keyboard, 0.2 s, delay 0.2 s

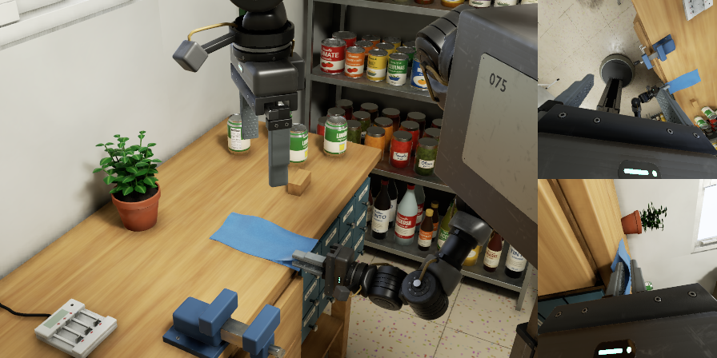R 61 821 1007, -89 0 46, 0 -100 0, 12. L -9 331 609, 0 100 0, -29 0 96, 110. Camera 1723, 0 52 85, 100 1 0

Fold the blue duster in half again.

R> d17 f4 w6 q6 z18
